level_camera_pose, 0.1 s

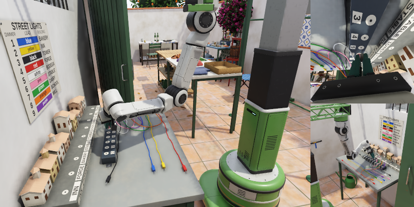R -261 475 881, -31 81 50, -85 0 -52, 11. Base. Camera 562, -1 38 92, 100 3 0
R435619470469581550415500448011 B500500500

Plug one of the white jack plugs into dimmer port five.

R435620470469581550415500448000
